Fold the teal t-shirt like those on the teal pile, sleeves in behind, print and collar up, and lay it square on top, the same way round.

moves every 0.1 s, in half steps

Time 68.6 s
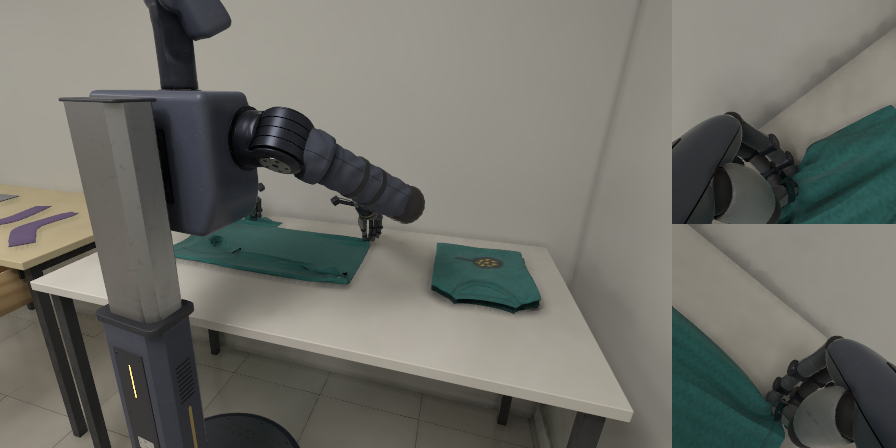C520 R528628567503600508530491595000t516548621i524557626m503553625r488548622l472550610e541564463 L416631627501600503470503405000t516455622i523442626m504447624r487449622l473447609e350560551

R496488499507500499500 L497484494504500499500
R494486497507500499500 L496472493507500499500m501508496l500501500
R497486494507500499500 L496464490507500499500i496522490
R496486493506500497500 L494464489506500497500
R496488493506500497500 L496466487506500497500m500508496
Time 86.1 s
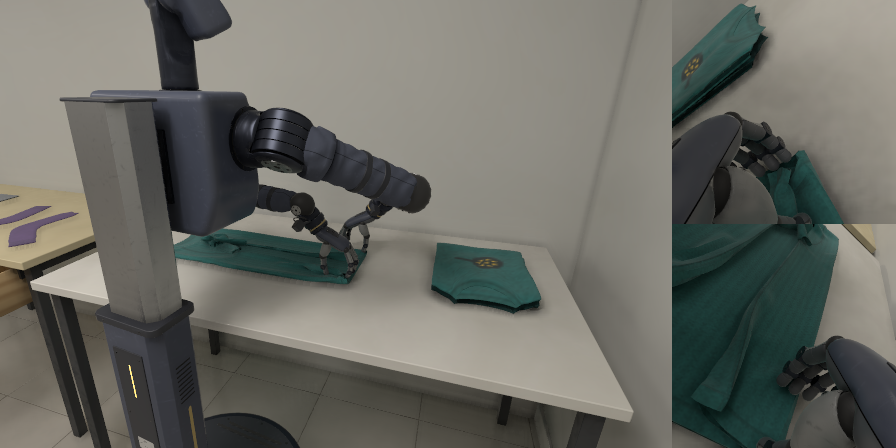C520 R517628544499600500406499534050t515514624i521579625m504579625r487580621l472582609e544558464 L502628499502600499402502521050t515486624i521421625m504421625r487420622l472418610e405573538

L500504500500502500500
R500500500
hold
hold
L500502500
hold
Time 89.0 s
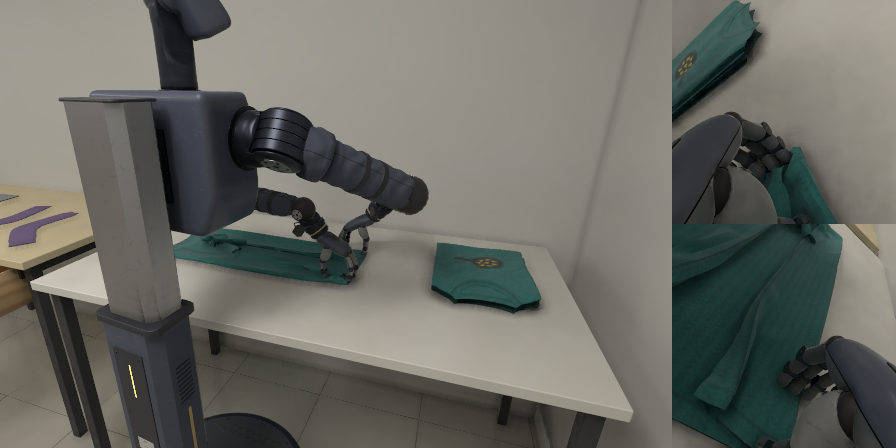C520 R516630544499600500406499534050t515514624i521579625m504579625r487580621l472582609e543559465 L502631498502600500402502522051t514487624i521421625m504421625r487420622l472418610e405574537

Lt502499501
R501504501t501500500
R501504501
Lt502499500
hold
hold
R501504499 Lt502498500
Rt500499500
R500506500m500501501 Lt503498500
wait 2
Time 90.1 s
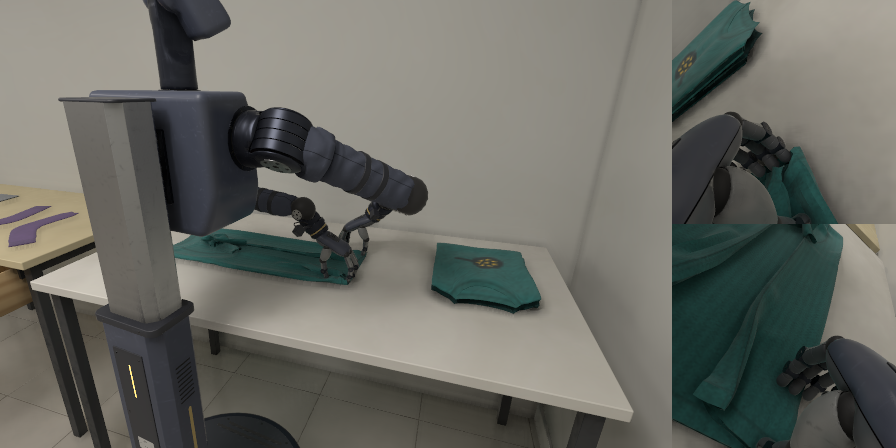C520 R516631544499600501406499534050t515514624i521579625m504579626r487580621l472582609e543560465 L502631498501600500403501522051t515486624i521421625m504421625r487420622l472418610e405574537

Rm500501500
Rt500503500i500499500m500499500r500494500l500494500 L499512501t501497500i500501500m500501500r500506500l500506500
R500504500t501509499i500495499m500497499l500493500 L497512503t501490500i500505500m500503500
R499504501t501519497i500491499m500495499r500495500 L494510503t502480497i500510499m500505499
R497504503t502528494i500486498m500492499r500497500l500497500 L494510503t503469492i500515497m500509498r500502500l501502500
R497504503t502527492i500485497m500490498r500496500l500497500 L496510501t503468490i500516496m500510497r500504500l501504500
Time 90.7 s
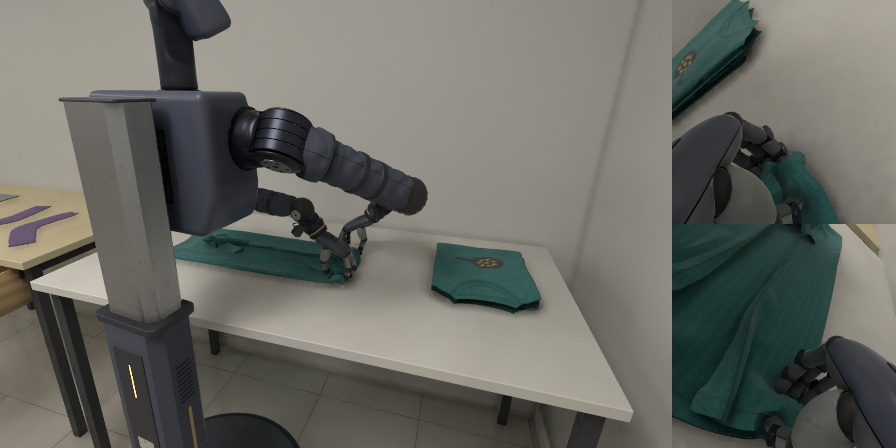C520 R516631545499600500406499534017t516537620i521567624m504572624r488573621l472574609e543560465 L501632499501600500402501522018t516463620i521434623m504428624r487426622l472424610e405574537

R497504500t501515496i500489498m500491499r500494500l500494500 L496508501t502483495i500511498m500508499r500506500l500506500
R497504500t500501501i500495500m500494500r500492500l500492500 L496506501t500497500i500504500m500505500r500507500l500507500
R496502501t499494504i500499501m500497501r500493500l500493500 L494508503t500503503i500502501m500503501r500507500l500506500
R496504501t499494503r500496500 L493510501t500505503i500501501r500506500l500505500
R496506501t499491503i500503501m500501501r500501500l500501500 L491512503t499507503i500500501m500502501l500504500
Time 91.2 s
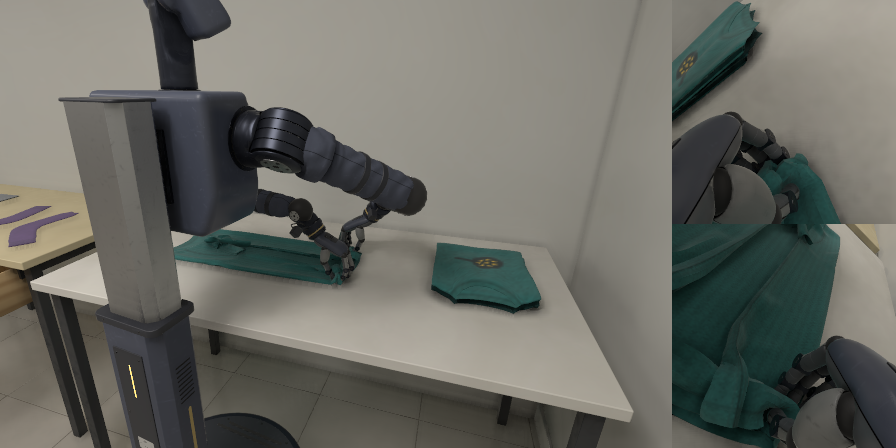C520 R515631545499600501406498534008t516540621i521562624m504564624r488564621l472566609e542560465 L501632499503600499403503522010t516460620i521437624m504434624r487435622l472433610e403575537

R496506501t499489503i500504501m500502501r500503500l500503500 Lr500504499l500503500
Rt499489503i500505502r500503500l500504500 L493514504t499507503
R497506500t499496502i500503501r500496500l501496500 L490514504t500502501i500502500m500502500l500502500
R496508501t500503500i500499500m500500501 L490514504t500499500i500503500m500502500
Rt501510498i500495499m500498500 L491514506t501493498i500507498m500504499r501502500
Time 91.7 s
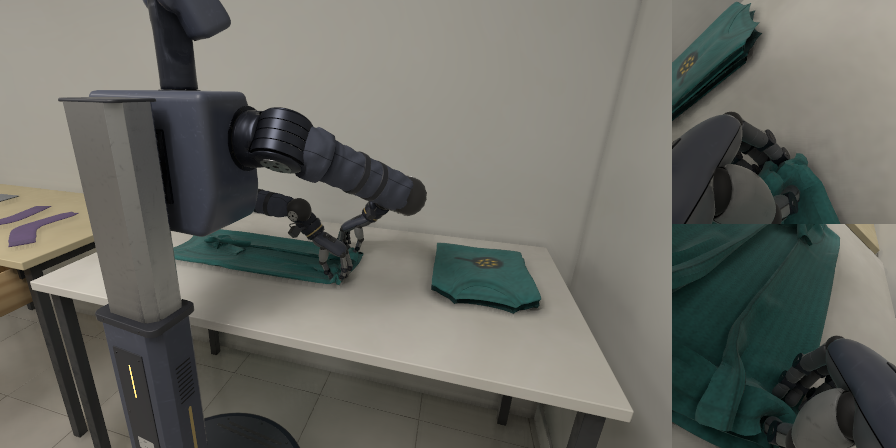C520 R514631545499600501406499534016t516533624i521564625m504565625r487562622l473564610e542560466 L500632499503600499403503522009t516461621i521438624m504436624r487438621l472438610e402575537

R496508501t501517494i500492498m500496499r500498500 L491514506t501490497i500509498m500505499l500501500
R496506501t502523490i500488496m500493498r500498500l500498500 L490514504t502483493i499512496m500507498
R496504501t502518492 L490514504t503480491i499513496m501508498r500502500l500501500
R497506503t503523489i499486495m500493498 Lt503477488i499516494m501509497r500503500l500502500
R497506503t503524488i499485495m500493498r500499500l500499500 L491514506t504477488
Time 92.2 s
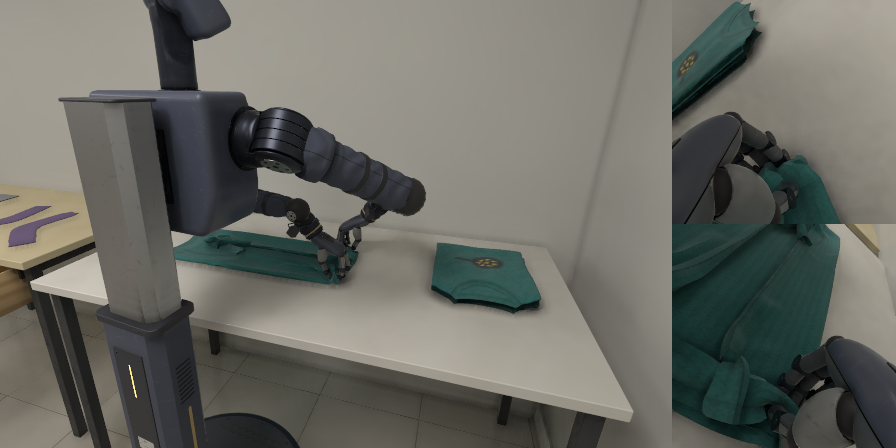C520 R512631546499600501406498534002t517543621i521560624m504561624r488560621l473562609e542561466 L499632499503600499403503522004t516458621i521440624m504438624r488440622l472439610e401575538

R496506501t503525487i499484494m501492497r500498500l500498500 L490514504t504476488i499517494m500510497r500503500
R496508501t503526486i499483494r500498500 L490514504l500501500
R496508501m501491497r500498500l500498500 L490514504t504476487i500518493r500503499l500501500
R496508501i500482493m500491497 L490514507t504475487i500519493m501511496r500504499l500502500
R497508503t503527486r500499500l500499500 L491514506
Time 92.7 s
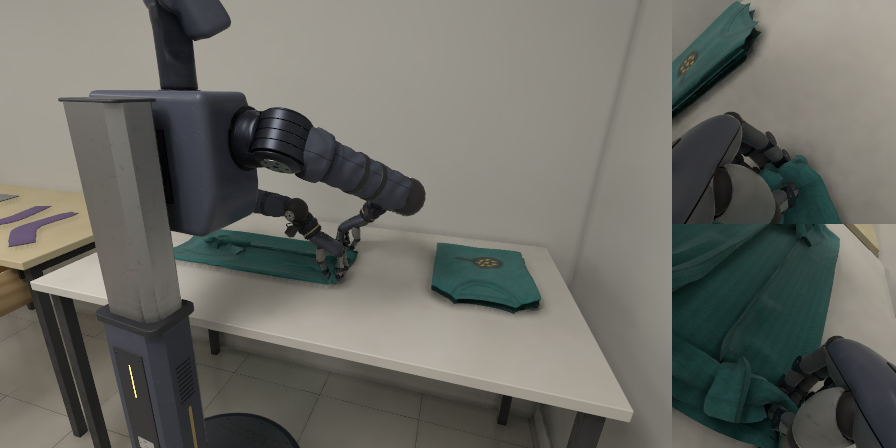C520 R512631546498600501406498534002t517543622i521560624m504560624r488557622l473559609e542561466 L498632499503600499403503522003t516458621i520440625m504439625r487441622l472442610e400575538

R497508503t503527485r500499500l500499500 L493516504
Rm500491496r500499500 Lt504474487m500511496
Ri498481493m500490496r500499500l500499500
R500508500 L494514506t504474486l501501500
Rt503528485r500499500 Lt504473486i500520493r501504499
Rl500499500 Li500520492
Ri499481492m501490496r500499500 Lm501512496
Rt503529484 Ll500501500
Rr500499500 Li501520492
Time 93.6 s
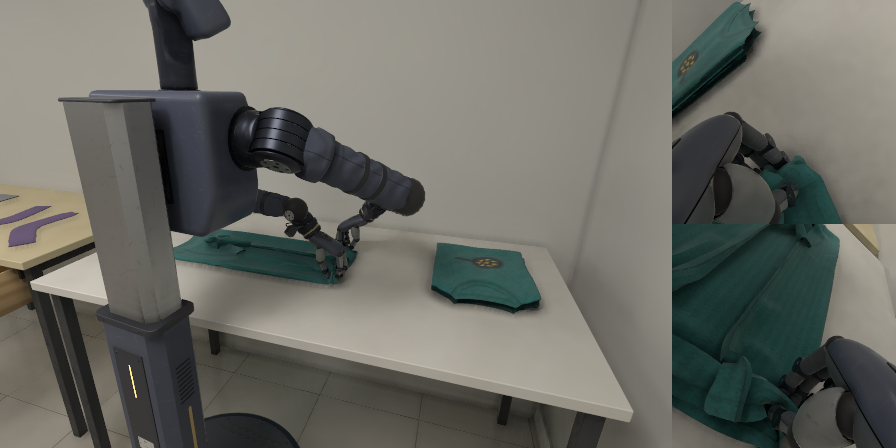C520 R511631546498600501406498534002t516543622i520560625m504560625r487555622l472557609e542561467 L497632499503600499403503522003t515458621i519440625m504440625r487443622l473443610e400575539

hold
Lt504472485m500512495r500504499
hold
hold
R497502503 L493508504
R493494504 L489498506501498504500
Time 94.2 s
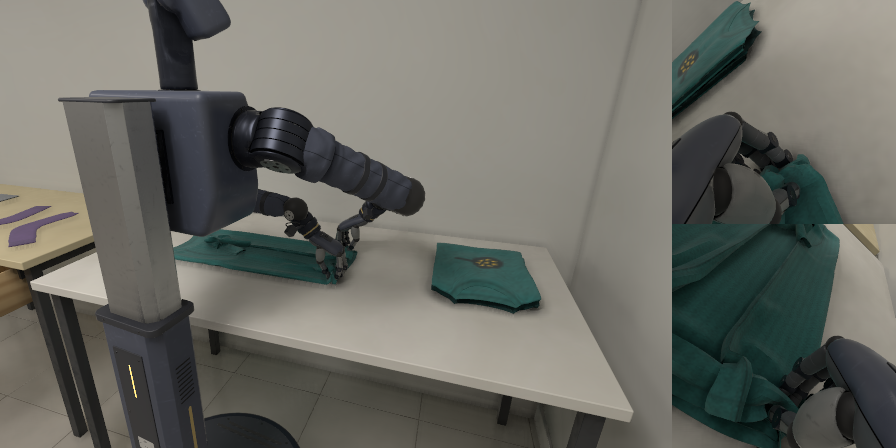C520 R511631546498600501406498534002t516543622i519560625m504560625r487555622l472557609e542561467 L497631499503600499403503522003t517458622i523441625m504440625r487443623l473444610e400575539

R487484507i501480492 L483488508
R483474508 L480476508i497520492l500501500
R477464508499500499500l500499500 L474466508499500499500t503471485
R472460508m501489496 L472462508499500496500
R467458510500500497500 L467460510i500521491m500512495r500503499
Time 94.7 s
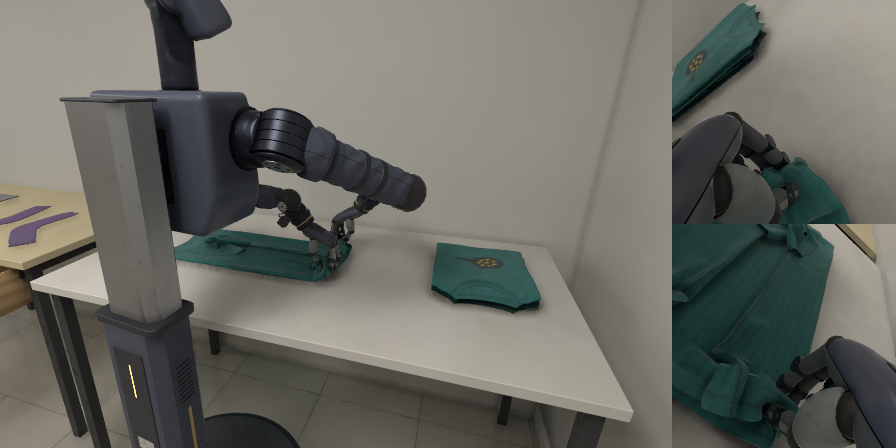C520 R506624548499600500406499534002t517543622i521560625m504560625r487555622l472556609e542558468 L491625502503600499402503521003t515458622i519440625m504440626r487444622l473445610e394573543

R466458511500502497500r500499500 L467456510499500499500t504471484l500501500
R466458511 L467456510497500497500i502522491
R466458511499502499500 L466458511499500496500r501503499
R466458511e500478517 L466458511m502512495
R466460511500500497500 L466460511500500497500t502469483
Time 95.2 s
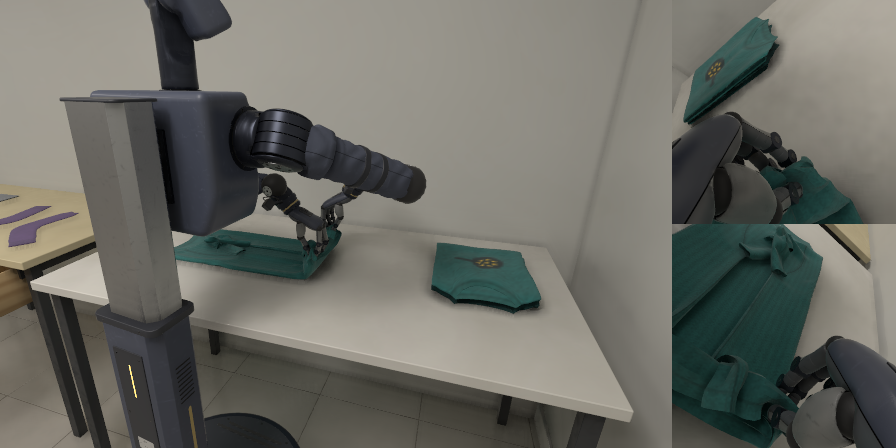C520 R497612551501600499406501535002t517543622i521560625m505559625r487554622l472556609e543553471 L482613504506600499402506521002t519459622i527442625m503441626r487446622l473446610e385569548

R465460512500500497500 L463460511499500496500m501512494r500502500l500501500
R462458512497502497500 L462458512
R460458514 L462458512499500496500e460472519
R459460512 L462460512
R459462512500500497500t503530484 L459462512497500497500
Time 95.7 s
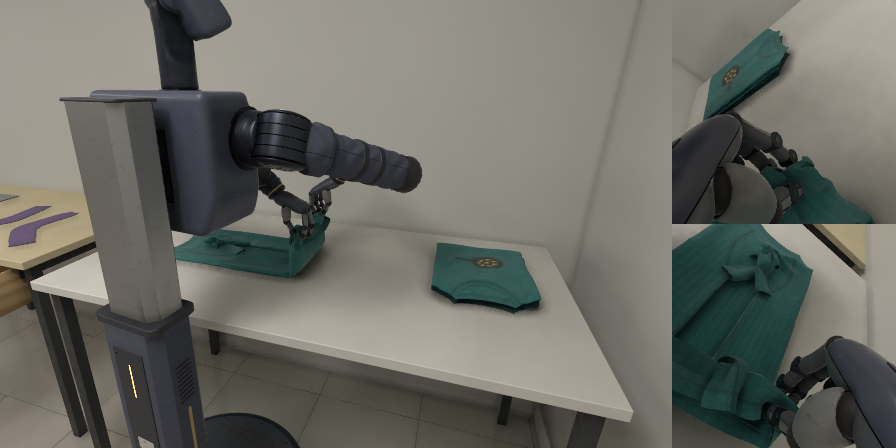C520 R487601554503600498407503536002t517543622i521560625m505559625r487554622l472556609e541549478 L472602508510600498403510521002t520459622i527442625m503442625r487447622l473447610e374563553

R462464512499502496500 L460464511499500496500
R463468511m500489495 L463468511
R466470511i498479492l500499500 L466470511500500497500
R469474511499500499500t503530483i498479491r500499500 L469474511
R473480510m500488495 L472480508499502499500
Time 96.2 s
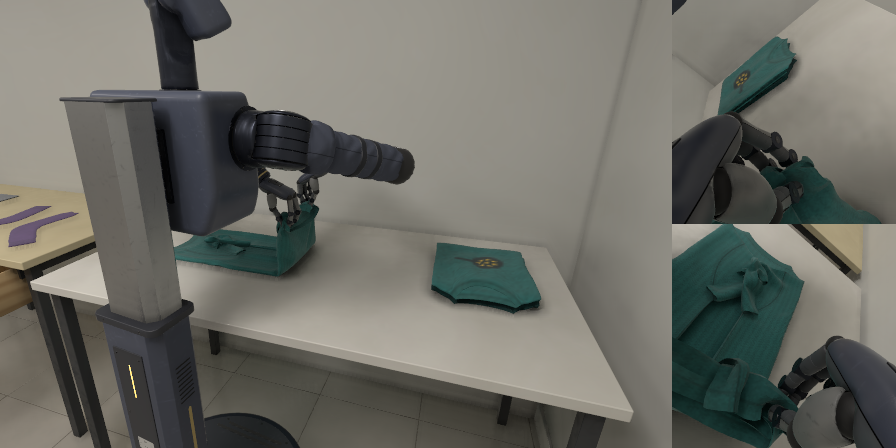C520 R477593557505600497407506537002t516543622i518560625m504559625r487553622l472555609e537545484 L463593511513599498403513521002t520458622i527442625m503442625r487447622l473447610e363557555

R483488505i501478491 L484488504499502499500
R496496501501502499500e500492503
Re503492500
R503500500
Rt505531483
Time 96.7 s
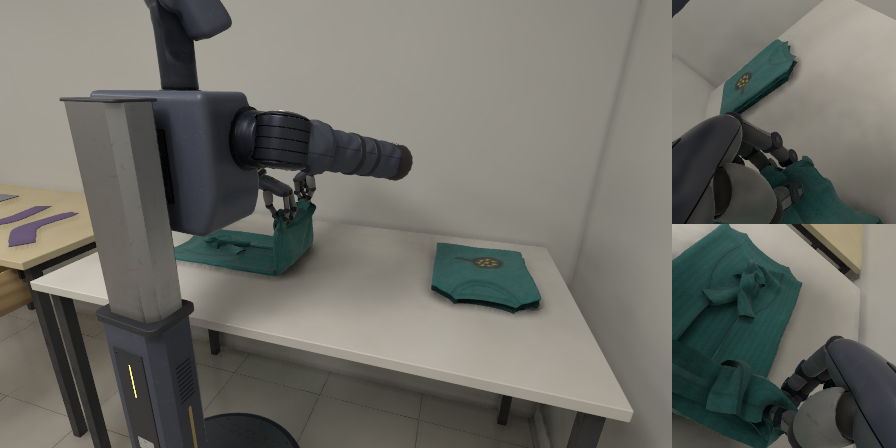C520 R475592558506600497407507537001t515543622i516560625m503559625r487553622l472555609e536544486 L461592511513599497403514521002t520458622i527442625m503442625r487447622l473447610e360556555

L497500500
hold
hold
Rl500499500
hold
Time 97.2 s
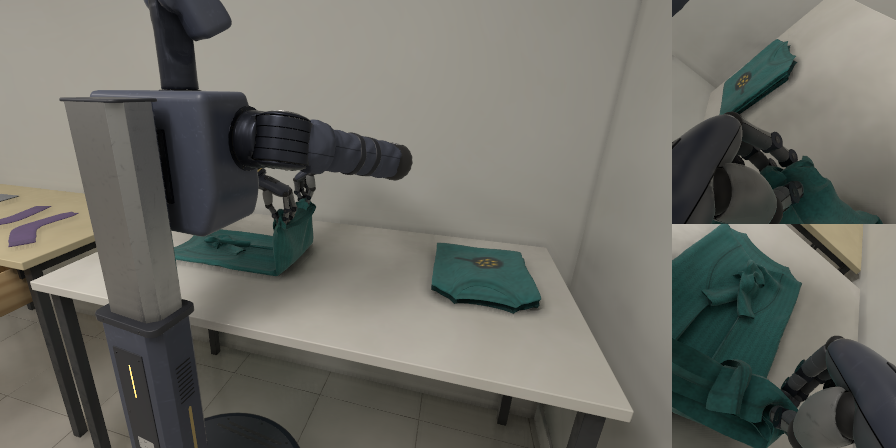C520 R475591558506600497407507537001t515543623i516560625m503559626r487553622l472554609e536544486 L461592511513599497403514521002t520458622i527442625m503442625r487447622l473447610e360556555

hold
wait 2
R501500499 L501500499 B500500501
R503500497 B500500502
R504500499 L501500499 B500500504
R504498499500502500500 L503500497 B500500507
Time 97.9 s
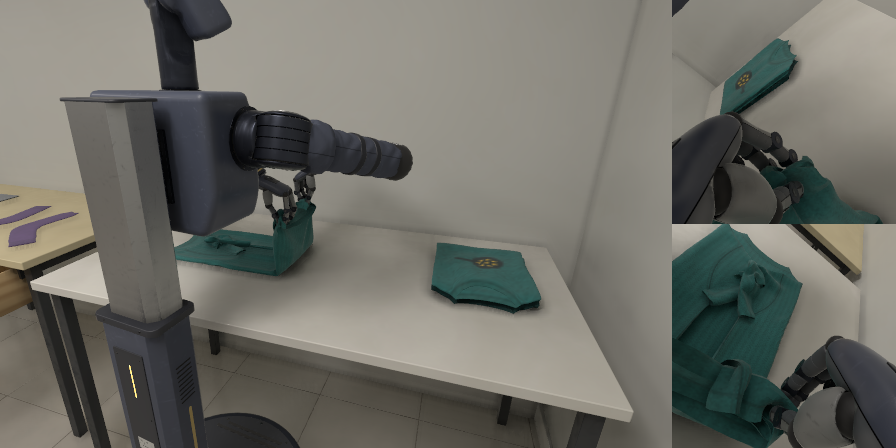C520 R475591558506600497407507537001t515543623i516560625m503559626r487553622l472554609e536544486 L461592511513599497403514521002t520459622i527442625m503442625r487447622l473447610e360556555

R506498497 L503498497499502499500 B500500509
R507500496500502500500 L504498496 B500500510
R513500493500502500500 L507500496500504500500 B500500511
R516500490500504500500 L510500493 B500500513
R518500490500506500500 L513500493500504500500 B500500515
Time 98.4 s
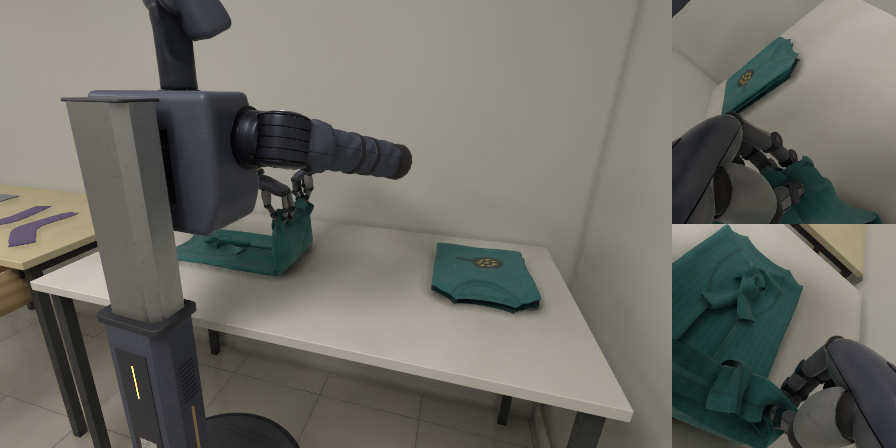C520 R473591559506600497407507536001t515543623i516560625m503559626r487553622l472554609e537544488 L460592512514599497403514519002t520459622i527442625m503442625r487447622l473447610e358556553

R521500490500506500500 L513500493500506500500 B500500516
R521500490500504500500 L513500490500506500500 B500500517
R524500488500506500500 L514498489500506500500 B500500519
R528500486500508500500 L517498489501506499500 B500500520
R530500485500508500500 L517500489501508499500 B500500521
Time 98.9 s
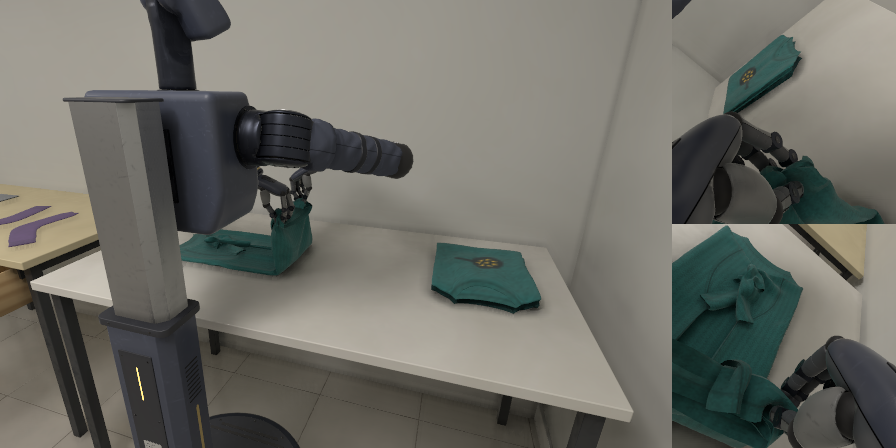C520 R472591560506600498406507535001t515543623i516560625m503559626r487553622l472554609e538544491 L459592513514599498403514518002t520459622i527442625m503442625r487447622l473447610e355557550

R531500483500508500500 L519500487500508500500 B500500521
R534498483500508500500 L521500487500508500500 B500500522
R537498483500508500500 L521500487500508500500 B500500523
R536500482500508500500 L521500485500510500500 B500500524
R536500482499508499500e524492468 L521500485499510499500 B500500525
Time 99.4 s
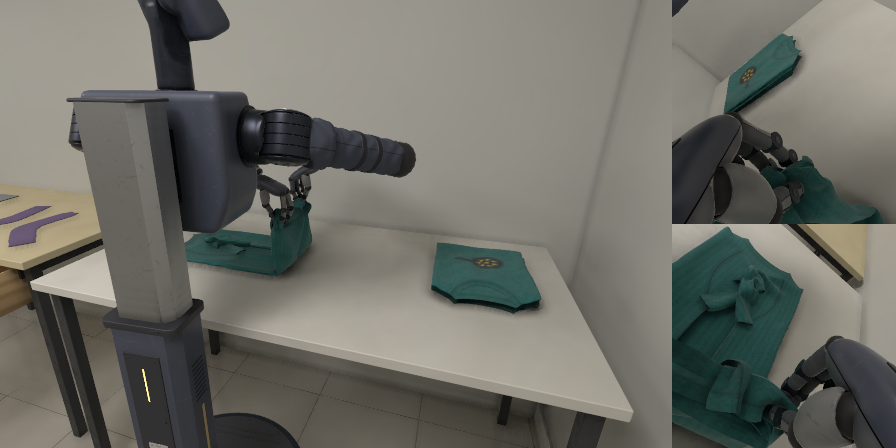C520 R471591560506600498406506534001t515543623i516560625m503559626r487553622l472554609e540543493 L458592513514599498403514518002t520459622i527442625m503442625r487447622l473447610e353557545

R537500481499510499500e524490468 L523500486499510499500 B500500525
R538500482500510500500e526488466 L523500486500508500500 B500500525
R540500481500510500500e527492462 L524498485500510500500 B500500524
R543498481500510500500 L526498483500510500500 B500500524
R543500481500510500500 L524500485500510500500 B500500524
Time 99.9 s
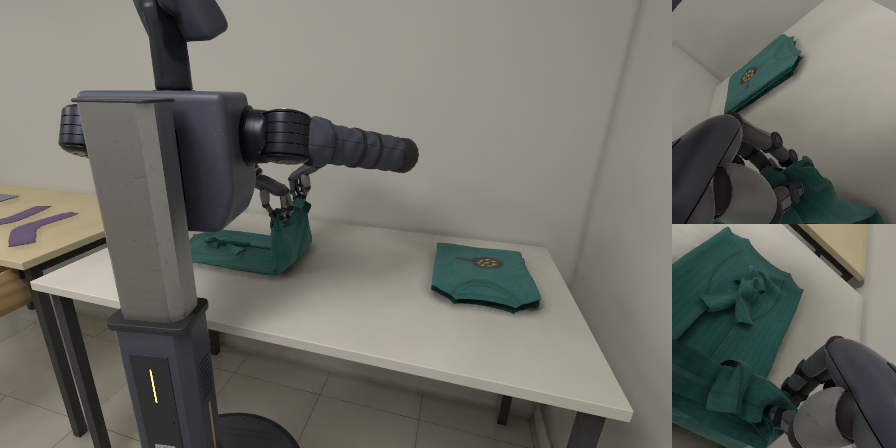C520 R471591560506600498406507534001t515543623i516560625m503559626r487553622l472554609e542541495 L458592513514599497403514518002t520459622i527442625m503442625r487447622l473447610e352556541

R540500481500510500500 L523500486500510500500 B500500524
R538500482500510500500 L523500486500510500500 B500500524
R538500482500510500500 L521500485500508500500 B500500523
R538500479500508500500 L523500483500508500500 B500500522
R538500479500508500500 L523500486500510500500 B500500521
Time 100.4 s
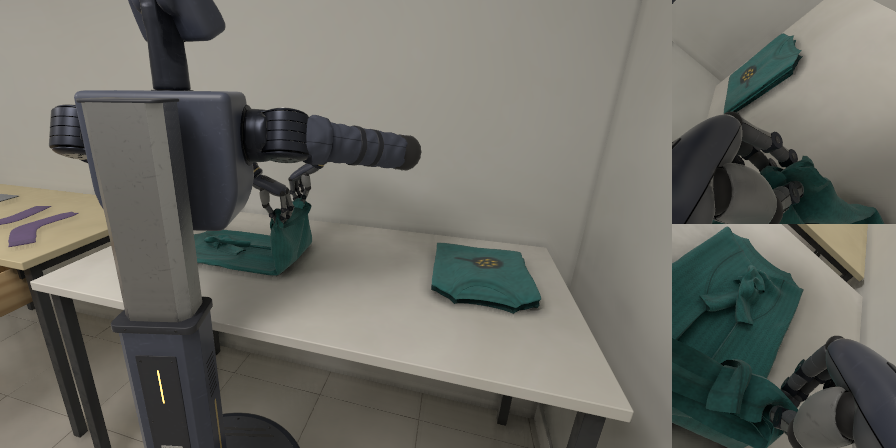C520 R471591560506600498406506534001t515543623i516560625m503559626r487553622l472554609e544539496 L458592513514599497403514517002t520459622i527442625m503442625r487447622l473447610e351556536

R537500483499510499500 L523500486500510500500 B500500521
R536498485499510499500 L520498486500508500500 B500500519
R533498485500508500500 L519498487501508499500 B500500518
R531500483500506500500 L519500487500508497500 B500500516
R530500485500506500500 L517500489499506499500 B500500515
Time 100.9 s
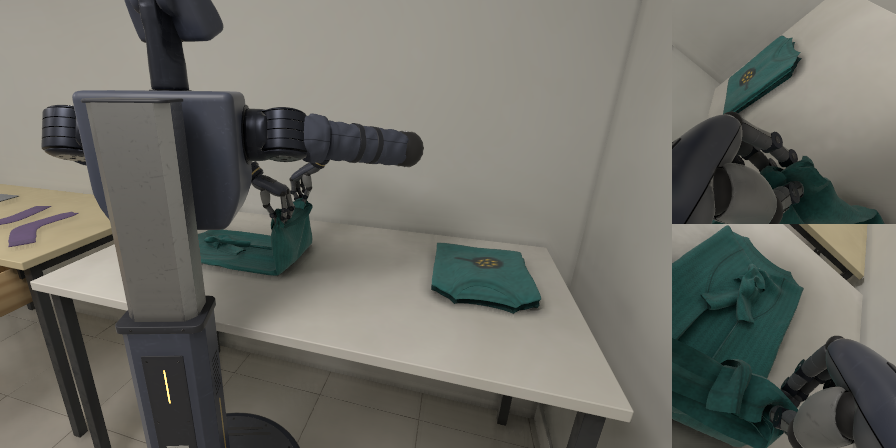C520 R472591560506600498406507535001t515543623i516560625m503559626r487553622l472554609e545537496 L459592512514599497403514519002t520459622i527442625m503442625r487447622l473447610e351556532

R527500488500508500500 L517500489500506500500 B500500514
R524500488500506500500 L516498490500506500500 B500500513
R523500489500506500500 L513500493500506500500 B500500511
R520500489 L511500492500506500500 B500500509
R518500490500504500500 L511500492500504500500 B500500507
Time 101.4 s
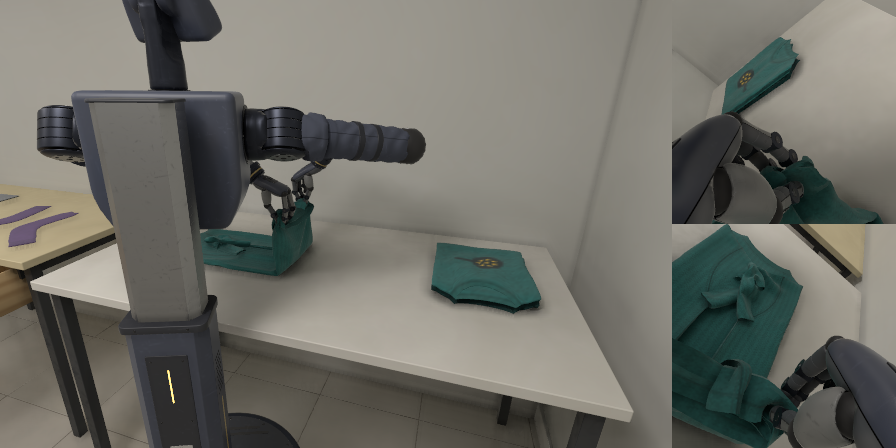C520 R474592559506600498407507536001t515543623i516560625m503559626r487553622l472554609e546535495 L460592512514599497403514520002t520459622i527442625m503442625r487447622l473447610e352556530

R516498493500504500500 L509498494500504500500 B500500505
R511498494500504500500 L507500496 B500500503
R509500494 L506500497500502500500e506492503
R507500496500502500500 L504500496500502500500
R506500497
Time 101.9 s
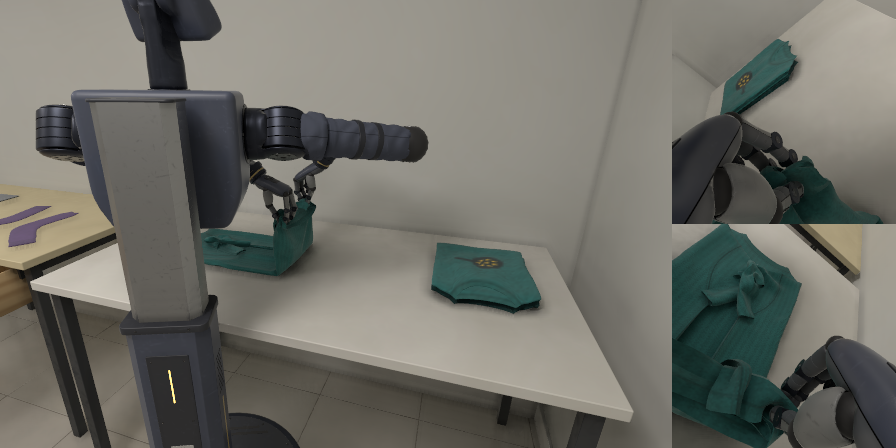C520 R476591558506600498407506537001t515543623i516560625m503559626r487553622l472554609e547534493 L461592511514599497403514521002t520459622i527442625m503442625r487447622l473447610e353555530

R504500499 L501500496
hold
hold
hold
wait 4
R486490503 L489488503500500497500
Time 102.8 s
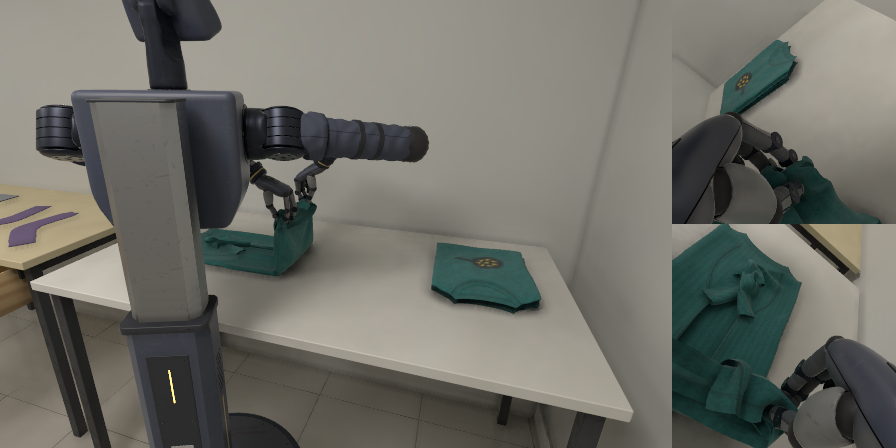C520 R476591558506600497408506538001t515543623i516560625m503559626r487553622l472554609e547534493 L461592511514599497403514521002t520459622i527442625m503442625r487447622l473447610e353555530

R474478505499500499500 L477476505499500496500
R466474508500500497500 L469474508499500496500
R463478511500502497500 L466478511499500496500
R460478514500502497500 L460478514499500496500
R457478514 L456478515499500496500
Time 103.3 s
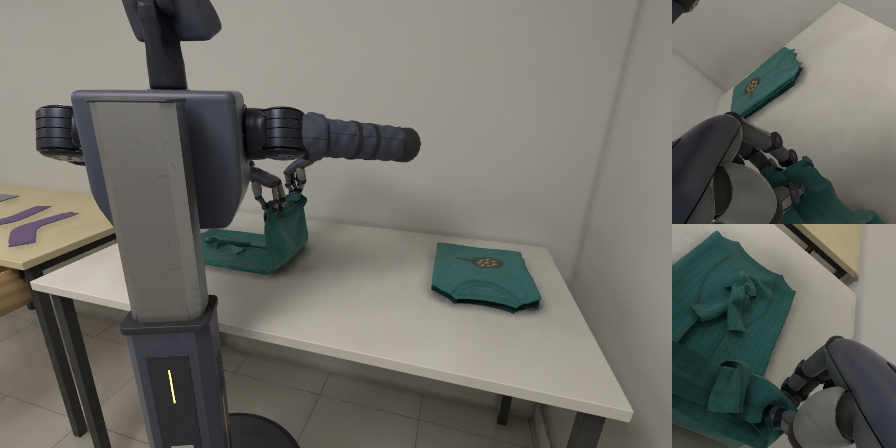C520 R467585561508600497408508538001t515543623i516560625m503559626r487553622l472554609e544535500 L452585514518598496404519521002t520459622i527442625m503442625r487447622l473447610e344553529

R456480515497502497500 L453480515499500496500
R455482514 L453484512499502496500
R453486515500502497500 L455486514499502496500
R453490515500502497500 L455490514499500496500
R456494515499502496500 L455494514499500496500
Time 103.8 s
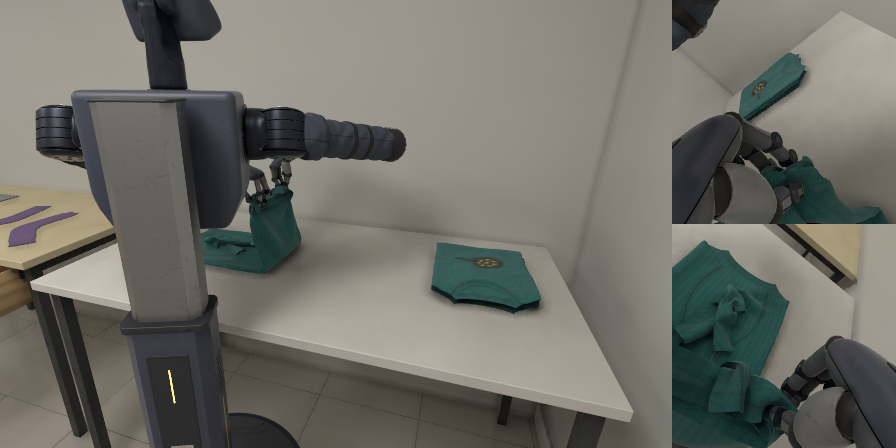C520 R454581565510599495409511540001t515543623i516560625m503559626r487553622l472554609e536537511 L440581518522597495405523521002t520458622i527442626m503442625r487447622l473447610e330552526

R455496514 L453496515499500496500
R455498514500502497500 L453500515499500496500
R455500514500502497500e469496536 L455502514499500496500
R456504515 L455506514499500496500
R456508515500500497500 L455508514499500496500e454502470
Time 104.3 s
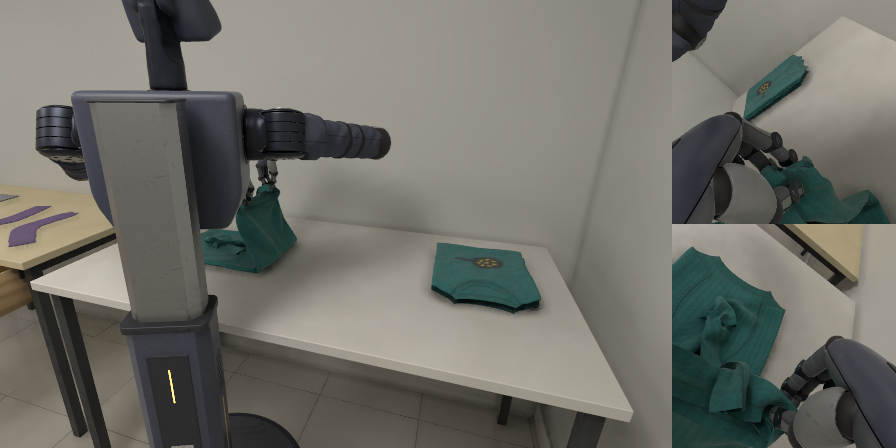C520 R444581568512599495410514541001t515543623i516560625m503559626r487553622l472554609e528537522 L429582521526596494406527521002t520458622i527442626m503442625r487447622l473447610e317554519

R455512514499502496500 L455512514499500496500e455502468
R455514514 L453514515499500496500
R456516515499502499500 L455518516497500494500
R455518514499502499500 L456520515499500496500
R455524514500502497500 L455524514499500496500
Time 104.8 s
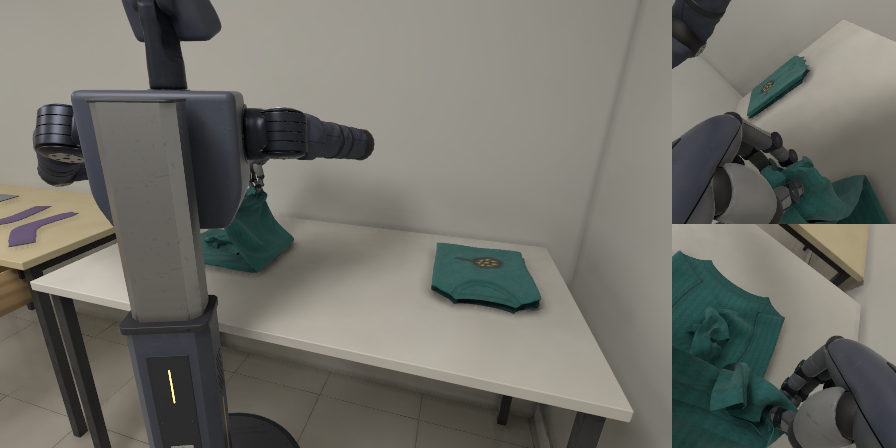C520 R430586572515599493411517542001t514543623i516560625m503559626r487553622l472554609e517539530 L416586526531595493407531520002t520458622i527442626m503442625r487447622l473447610e307556510

R456526515500502497500r500499500 L455526514499500496500
R456528515500502497500 L455528514499500496500
R455530514 L455532514499500496500
R455534514500500497500 L455534514500502494500
R455536514499502496500 L455536516500500494500
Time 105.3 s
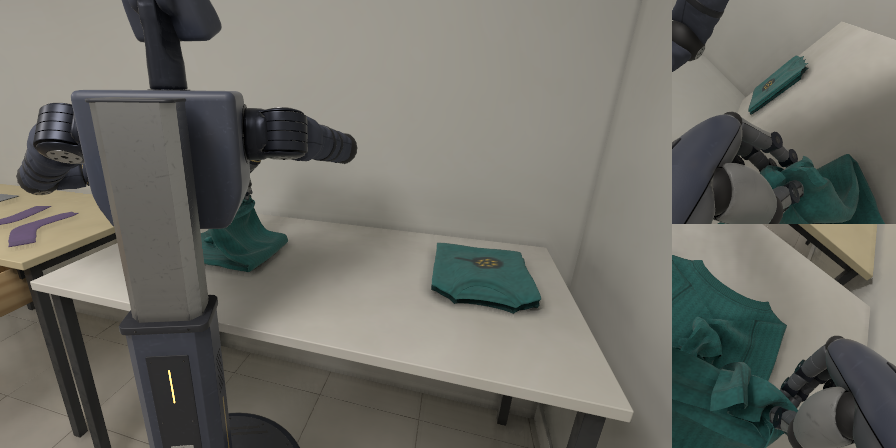C520 R420594576518598492412519542001t514543623i516560625m503559626r487552622l472554609e504543536 L405594529535593492409536520002t520458622i527442626m503442625r487447622l473447610e300559500

R456538515 L453540515499500496500
R456540515 L455542514499500496500
R457540514499502499500 L457540514499500496500e488506476
R462538512 L460540511e490504482
R466536511500500497500 L466536511500500497500e493506484
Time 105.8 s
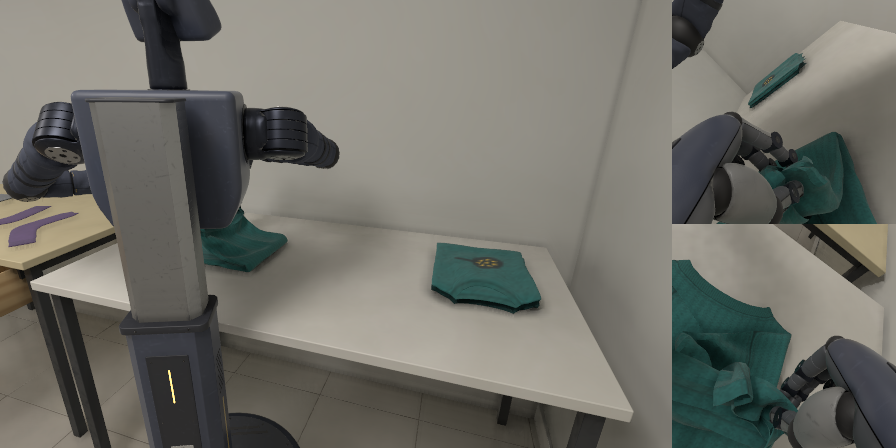C520 R408604580519598490413522544001t514543623i516560625m503559626r487552622l472554609e491548540 L393604533539592491410539520002t520458622i527442626m503442625r487447622l473447610e296562493

R472530508 L472530508
R483516505 L483518505499500499500
hold
hold
hold
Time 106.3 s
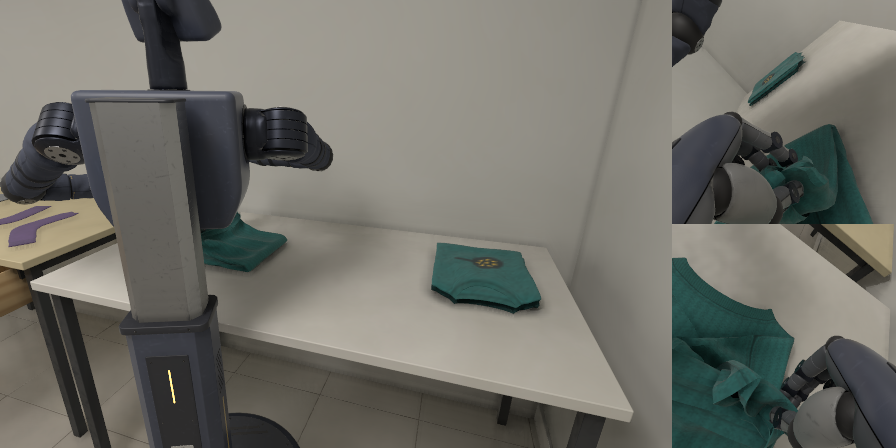C520 R404608581521597490413523543001t514543623i516560625m503559626r487552622l472554609e486550540 L389609534540591491411541520002t520458622i527442626m503442625r487447622l473447610e295563491

R500500500500502500500
hold
hold
hold
R493506501 L493506501501500499500
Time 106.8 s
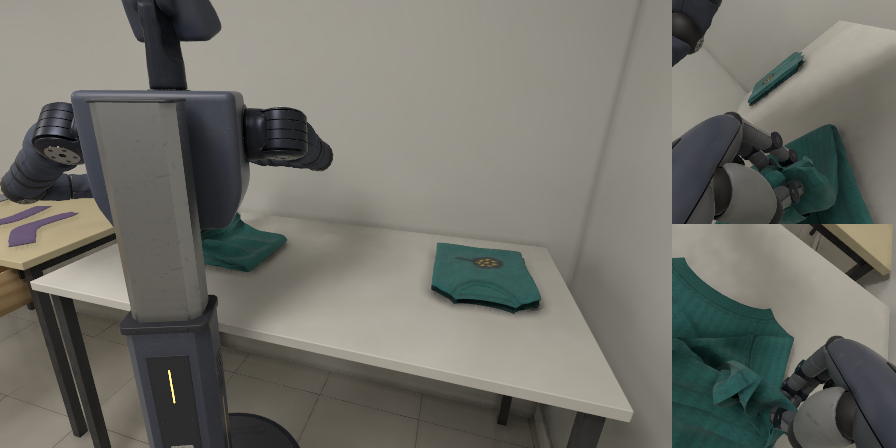C520 R404609581520597490413523544001t514543623i516560625m503559626r487552622l472554609e486550540 L389609534540591491411541520002t520458622i527442626m503442625r487447622l473447610e295563491

R484514504 L483514505500500497500
R479522507499502499500 L477522508
R474526508 L474526508500500497500
R474528508499502499500 L476528507500500497500
R474528508 L476530507499500496500
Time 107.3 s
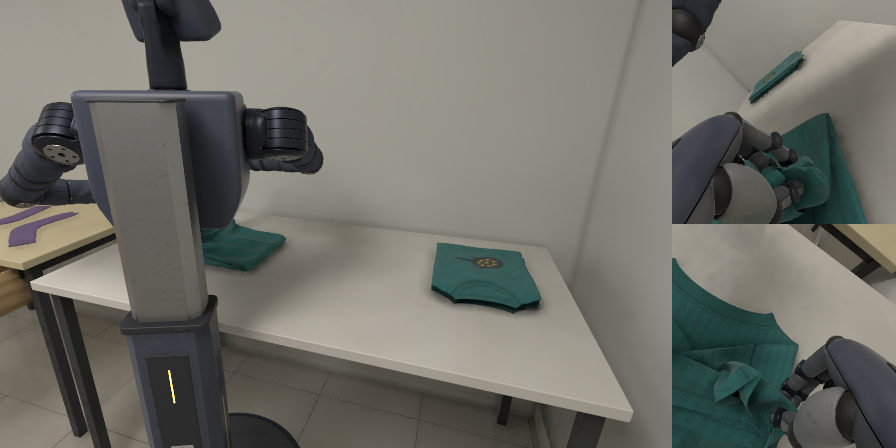C520 R398615583521597488414524545001t514543623i516560625m503559626r487552622l472554609e479552541 L383615536542590491412543519002t520458622i527442626m503442625r487447622l473447610e295565489

R474530508 L477532508
R477532508500500497500e463506500 L477532508500500497500
R479530507e463504500 L479532507500500497500
R479528507 L480532505500500497500
R482526504 L484528504500500497500
